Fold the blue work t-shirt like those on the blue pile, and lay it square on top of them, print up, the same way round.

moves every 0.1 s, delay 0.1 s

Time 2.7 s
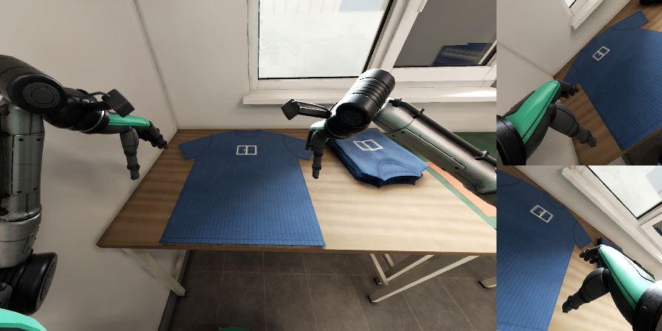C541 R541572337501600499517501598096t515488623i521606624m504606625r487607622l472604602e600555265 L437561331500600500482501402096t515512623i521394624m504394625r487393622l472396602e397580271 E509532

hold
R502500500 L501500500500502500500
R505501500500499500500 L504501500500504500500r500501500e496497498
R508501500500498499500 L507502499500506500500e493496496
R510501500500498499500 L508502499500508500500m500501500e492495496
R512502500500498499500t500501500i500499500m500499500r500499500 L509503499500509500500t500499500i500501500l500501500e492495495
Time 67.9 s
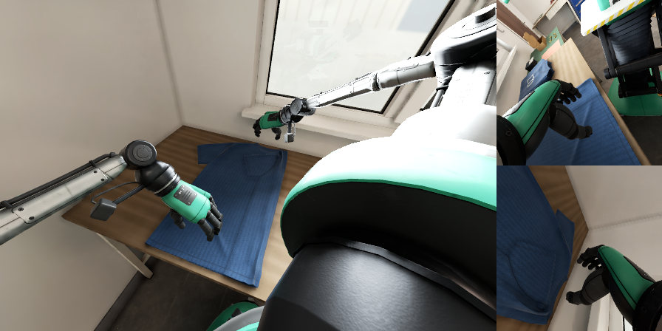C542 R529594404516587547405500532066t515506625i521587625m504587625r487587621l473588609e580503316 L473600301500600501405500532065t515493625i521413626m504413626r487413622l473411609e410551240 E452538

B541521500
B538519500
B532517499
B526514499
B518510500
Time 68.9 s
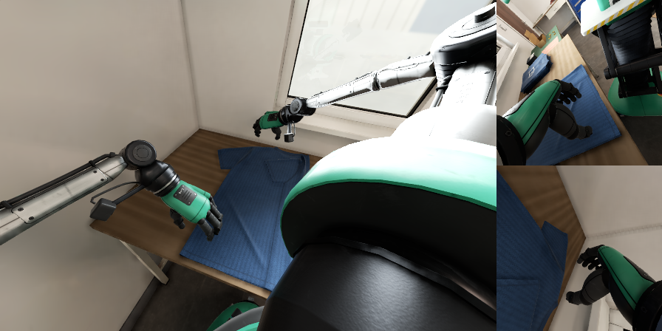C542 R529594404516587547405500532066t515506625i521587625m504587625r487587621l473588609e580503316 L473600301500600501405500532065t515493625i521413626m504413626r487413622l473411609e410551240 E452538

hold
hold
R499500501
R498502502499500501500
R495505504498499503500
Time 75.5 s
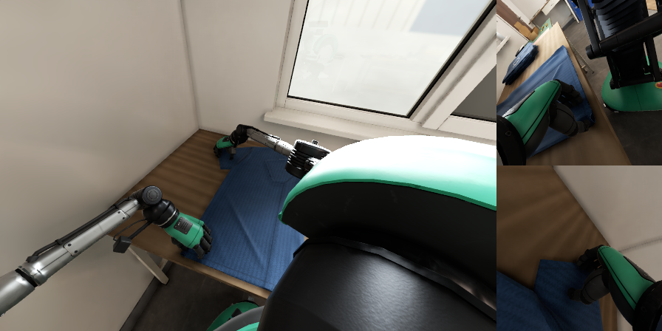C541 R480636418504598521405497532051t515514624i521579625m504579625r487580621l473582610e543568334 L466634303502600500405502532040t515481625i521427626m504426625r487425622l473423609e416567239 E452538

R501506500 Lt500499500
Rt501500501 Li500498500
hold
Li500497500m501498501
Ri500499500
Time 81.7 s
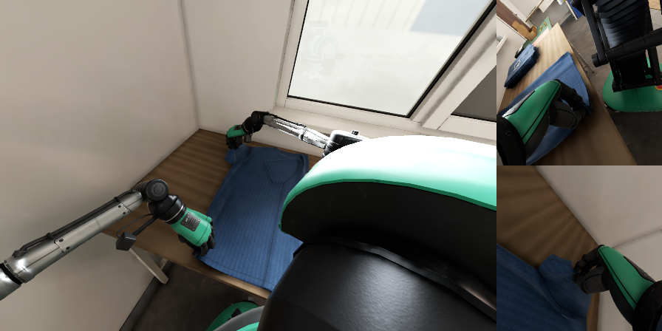C542 R493618413502598521405495532000t517544622i522558626m504555624r487551622l472553610e565558331 L472624300497600501405497532000t516456622i522441626m504443625r487448622l473446609e413562239 E452538

R515486495501500502500 L506492498
R518486494 L506492498501500502500
R520486494500500502500 L506492497501500502500
R520486493500499502500 L507492497501500502500
R522487493500499502500 L508492497501500502500i498518493
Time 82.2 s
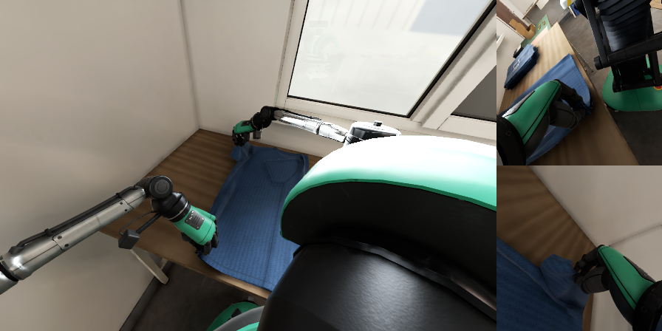C542 R501611411500597522406492532000t517544622i522558626m504555624r487551622l472553610e574550329 L474620299494600502405494532000t516456622i522441625m504443625r487448622l473446609e413560239 E452538

R523487492500500502500 L508492497501500502500e500491504
R523488492500500502500 L508493497501500503500
R524490492500500502500 L508494496m501508497l499501500
R524492492501500502500 L509495497501500502500
R524495492 L509496497501500502500
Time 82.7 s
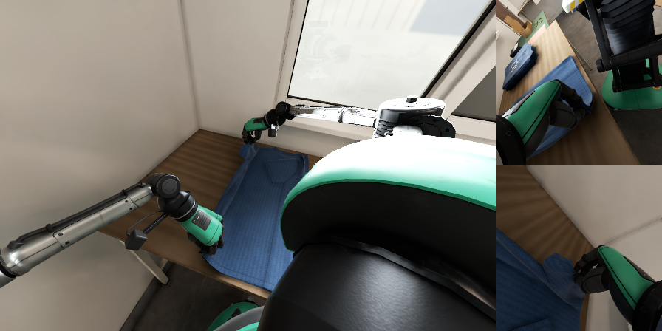C541 R512605407496597523406489532000t517544622i522558626m504555624r487551622l472553610e581534325 L478617298490599504406489532000t516456622i521441626m504443625r487448622l473446609e412556241 E452538

R523497493500500502500 L508498497501500503500i498519493m500508496
R522499493500500503500 L508499497
R522501493500500503500 L509500498501500503500t503477488r500501500
R523505493501500502500e511498489 L509502497501500503500t504476488m501509496
R523507493501500502500e512503489 L509503497501500503500i501519492e505504503
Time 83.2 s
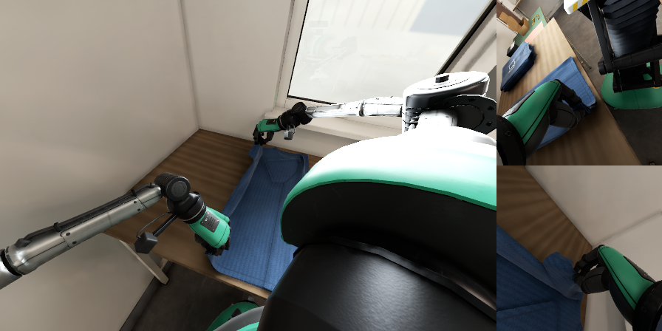C541 R523603403492597525407484532000t517544622i522558626m504555624r487551622l472553610e586524320 L482616296486599505406485531000t515457622i519442626m503444625r487448622l472447609e414555242 E452538

R522509493500500503500e511506490 L509503497501500503500r500501499e506509502
R521510493500500503500e510506491 L510503497l500501500e507509502
R522512494501500503500e510509490 L509504497501500502500e506508502
R521512494501500502500e511513489 L508505497501500503500r500501500e506508502
R519513494500500502500e511516490 L508505497501500503500e507509502
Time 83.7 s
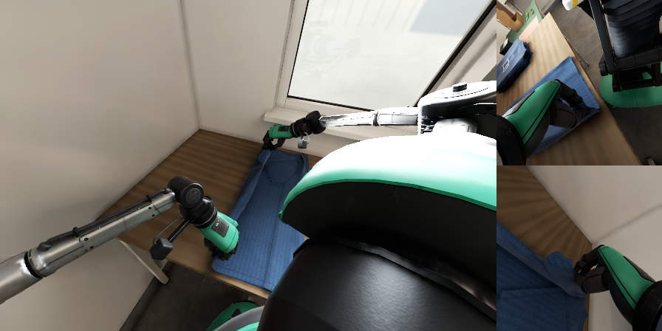C541 R534608400488596526407479532000t517544622i522558626m504555624r487551622l472553610e591526314 L486618295481598507407480531000t516457622i522442626m504444625r487449621l472447609e416558243 E452538

R517513494500500502500e509516490 L507505498501500503500e507509501
R516513495501500503500e508515491 L505504499e506508500
R514513495e507515492 L504505499501500502500e505509500
R512511496501500502500e506514493 L502505499501500503500e505508500
R511511497501500502500e504514494 L502506498e505508500
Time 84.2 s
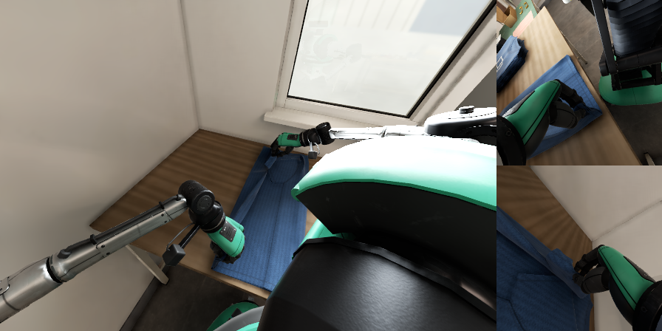C541 R542615397484595528408475531000t517544622i522558626m504555624r487551622l472553610e596534309 L489620294477597508408475531000t516457622i522442626m504444625r487449622l472448609e419562244 E452538

R510511497501500502500e504513494 L501505499500500502500e504505500
R509511497500500502500e503513495 L501505500501500502500e503503501
R509511497500500502500e502513495 L501505500501501502500e503504500
R508511498501500502500e502512496 L501505500501501502500e504507499
R507510498501500502500e501511496 L501505499500500502500e505509498
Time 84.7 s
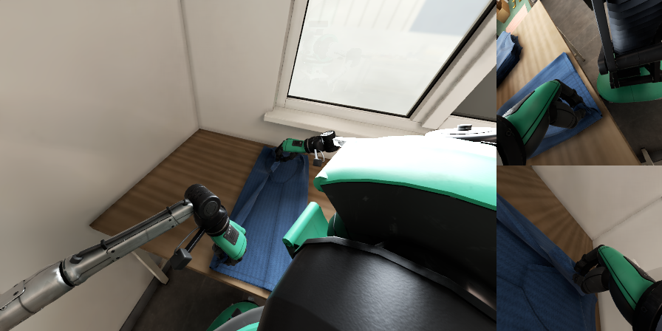C541 R547620395480594528409472531000t517544622i522558626m504555624r487551622l472553610e597541307 L490623294473596510409472531000t516457622i522442626m504444625r487449622l472448609e421565244 E452538

R506510498e501511497 L501506499500500502500e504509498
R505509498500500502500e500511498 L500505500501500502500
R505509498e500510497 L500505500
R504509498501500502500 L500504500
R504508499 L501504499500500501500
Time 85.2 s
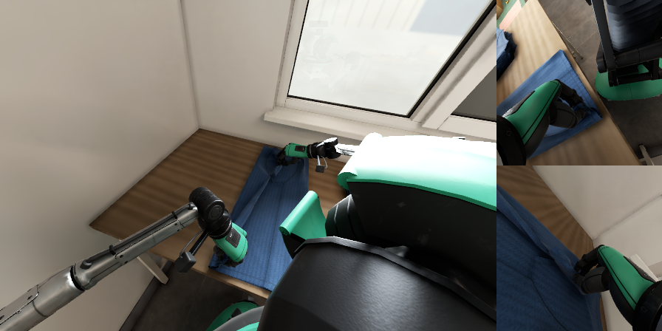C542 R550625394477593529410468530000t517544622i522558626m504555624r487551622l472553610e598546305 L490626294470595511410468531000t516457622i522442626m504444625r487449622l472448609e423568243 E452538

R503508499 L501505499500500502500e503506500
R502507499500500501500 L501504500e504508499
R501506499e500511496 L500503500501500501500e504509497
R501505499 L500502500501500501500e503507497
Le502505498
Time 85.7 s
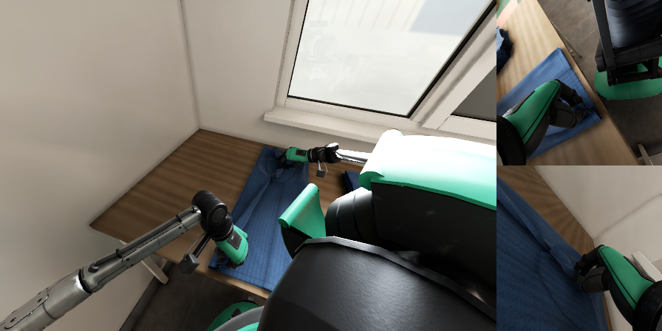C542 R551629394475592530411466530000t517544622i522558626m504555624r487551622l472553610e597550304 L490628294468594511411467530000t516457622i522442626m504444625r487449622l472448609e425571242 E452538

R501501500
hold
hold
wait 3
R500500500500500499500t501521489i498483493 L500500500499500498500t502478489i498517493m500508496
R500500500499500497500t500511495i498489496m500498498r500503500l500503500e500499501 L500501500499500497500t501488495i498511496m500504498r500497500l500496501
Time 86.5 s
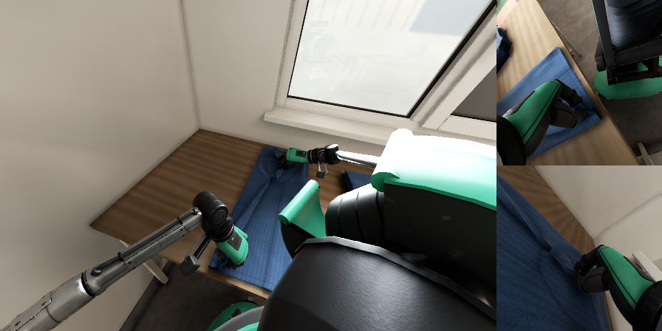C541 R551630394475592530411466530000t517544622i522558626m504555624r487551622l472553610e597552304 L490628294468594511411466530000t516457622i522442626m504444625r487449622l472448609e425572242 E452538

R500500500499500495500t498497501i498497499m500502500r500507500l500505500e501496499 L500501500499500496500t500503501i499502499m500499500r500493500l500493501
R500499500498500495500t498491502i498501500m500504501r500508500l500508500 L500501499499500496500t499508502i499499499m500497500r500492500l500494500
R500499499498500495500t498487502i499504500m500507501r500508500e500496502 L501501499498500495500t499512502i500496499m500494500r500492500l500493500
R501499499498500495500t498490502i500503500m500504501r500503500l500505500 L501501499498500495500i500497500m500497500r500497500l500496500
R502500499499501495500t499492501i500505500m500506500r500505500l500506500 L502500500499500496500t500508500i500494500m500495500r500494500l500493500
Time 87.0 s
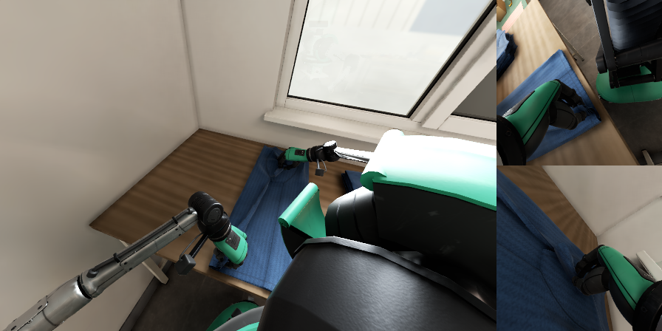C542 R552630394482594528409473531008t516536624i521559625m504559625r487559622l472560610e597550305 L491629294474596509409473531007t515463624i521441625m504441625r487441622l472441609e425573241 E452538

R502500499499500495500t500498500i500502500m500502500r500503500l500504500 L502501499499500496500t500503500i500498500m500498500r500497500l500496500
R502500499499500495500t500496500i500505500m500505500r500506500l500506500 L503500499499500496500t500504500i500495500m500495500r500494500l500494500
R502500499498500495500t500499500i500501500m500501500r500502500l500502500 L502501499499500496500t500502500i500497500m500497500r500497500l500497500
R502500499498500495500t500495500i500505500m500505500r500505500l500506500 L503500499499500496500t500505500i500495500m500495500r500495500l500494500
R502499499498500495500t500498500i500502500m500502500r500502500l500502500 L503501499498500495500t500502500i500498500m500498500r500498500l500497500
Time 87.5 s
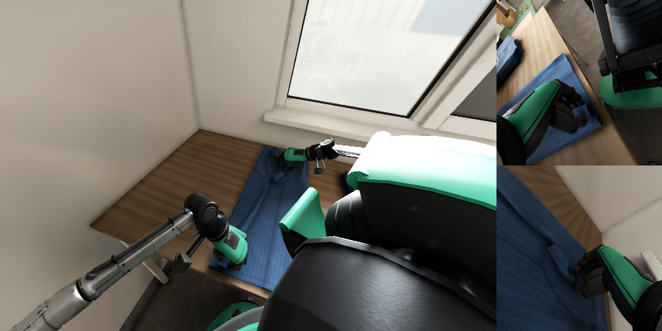C541 R553631393490596525407482532022t515528625i521565625m504565625r487566622l472567610e597547306 L492629294481598507407480532022t515472624i521435625m504435625r487434622l472432609e425575239 E452538

R503500499499500495500t500495500i500505500m500505500r500505500l500505500 L503501499498500495500t500504500i500496500m500496500r500495500l500495500
R504500499499500495500t500499500i500501500m500501500r500501500l500501500 L503501499499499496500r500497500l500498500
R505500499499500496500t500497500i500503500m500503500r500503500l500503500 L504500498499500497500t501503500i500497500m500497500r500497500l500497500
R506500498499500497500 L506500497499500498500t501503500i500498500m500498500r500498500
R507500498499500497500t501497500i500503500m500502500r500503500l501502500 L507500497499500498500
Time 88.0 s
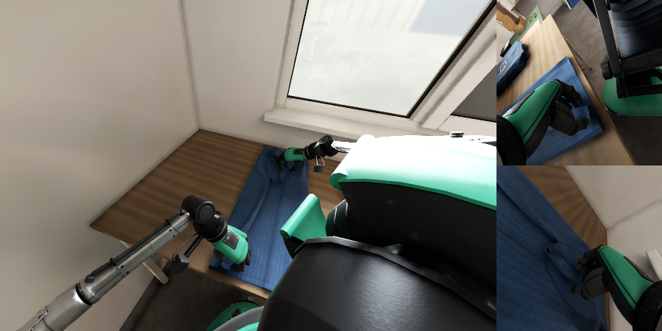C541 R555631392498597523406491532030t514525625i521569626m504569625r487570622l472572610e597544307 L494630293488599504406488532031t515476624i521430625m504430625r487429622l472427609e425577238 E452538

R509500497499500497500 L508500497500500498500i500499500m500498500l500499500
R510500497499500497500m500501500l500502500 L509500497500500497500t500501500m500499500
R510500496499500497500t500499500i500501500m500502500r500501500 L509501497499500497500i500499500m500499500r500499500l500499500
R511500496499500497500 L509501497499500497500
R511500496499500497500t500499500i500501500r500501500l500501500 L509500497499500498500t500501500i500499500m500499500l500499500
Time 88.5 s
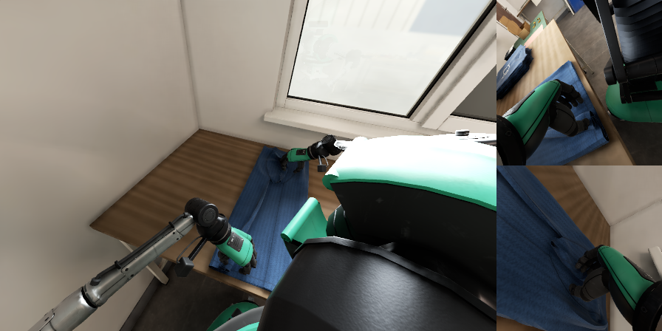C541 R560631391503598521405496532035t515522624i521572626m504572625r487573622l472575610e598542306 L498630291493600503406492532035t515478624i521428625m504428625r487428622l473426609e426579238 E452538

R510500497499500497500t500499500 L510500497499500498500i500499500
R509500497499500497500t500498500i500501500m500501500r500501500l500501500 L510500497499500497500t500502500i500499500m500499500r501499500l500499500
R508500497499500497500 L509500497t500501500
R508500497i500501500m500501500r500501500l500501500 L507500498500500497500t500501500i500499500m500499500r500498500l500499500
R506500498499500498500 L506500498t500501500r500499500l500499500
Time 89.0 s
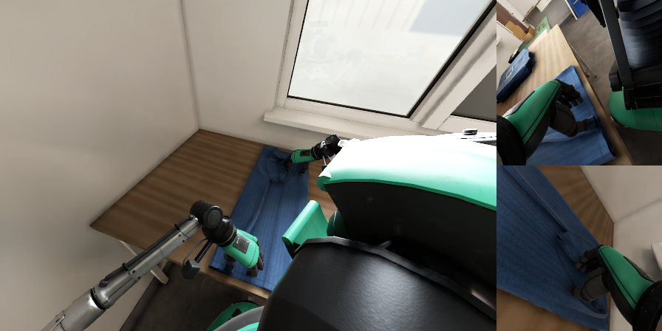C541 R565631389508598519405502532039t515520624i521573626m504574625r487574622l472576610e599541304 L503630290497600501405497532038t515480624i521427625m504427625r488426622l473424609e429581237 E452538

R505500499499500497500t500498500i500502500m500502500r500502500l500502500 L505500498499500497500t500502500i500498500m500498500r500498500l500498500
R502499499 L504499498
R501498499500500498500t500498500i500502500m500502500l500502500 L503499499t500503500i500497500m500498500r500498500l500497500
R500496499t500498500r500502500 L502497500t500502500i500498500l500498500
R500494499500500499500t500498500i500502500m500502500l500502500 L502495500t500503500i500498500m500498500r500498500l500497500
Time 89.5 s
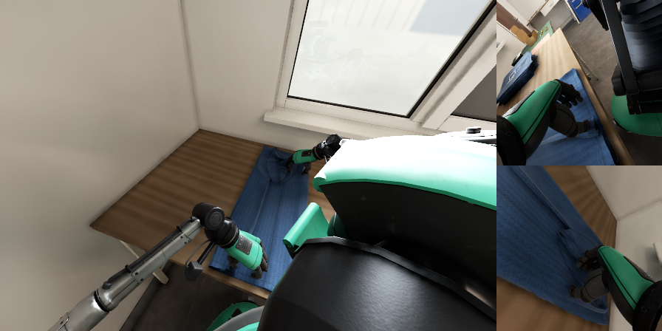C541 R567631388511598518405505532042t515518624i521575626m504576626r487576622l472578610e599540304 L505630289500600500405500532042t515482624i521425625m504425625r488424622l473422609e429581237 E452538

R501492499t500498500i500502500r500502500l500502500 L502492500r500498500
R501490499499500499500t500498500i500502500m500502500 L503490500t500503500i500498500m500497500r500497500l500498500
R500488498t500498500i500502500m500502500r501502500l500502500 L502488501i500498500
R500486498500500499500t500498500i500502500r501502500 L502487501t500502500i500497500m500497500r500498500l500498500
R500484498t500497500i500503500m500502500r500503500l500503500 L502485502r500498500e495489507
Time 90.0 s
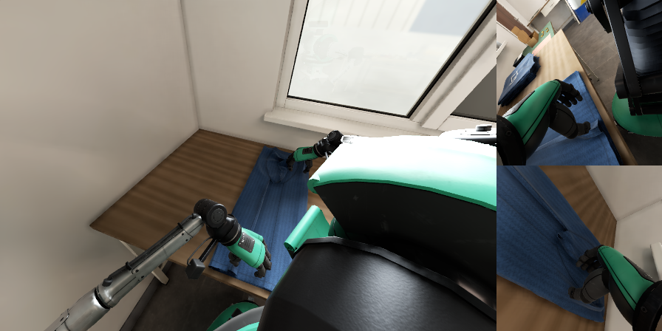C541 R567626388513598517405507532048t515515624i521578626m504579626r487578622l472581610e600537302 L506626289500600500405500532049t515485624i521422625m504421625r488421622l473419609e429580238 E452538

R499483497i500502500 L502483502t500502500i500497500m500498500r500498500l500498500e493484509
R499482497t500497500i500502500m500503500r500503500l500503500 L501482502t500502500r500498500l500498500e494485508
R499481497499500499500i500502500 L502482501t500503500i500498500m500498500r500498500l500498500e497490506
R500480497t500498500i500503500m500503500r500503500l501502500 L502481502i500498500r500498500l500498500e498491505
R500479497t500498500 L501480502t500502500m501498500r500498500l500498500e496487507
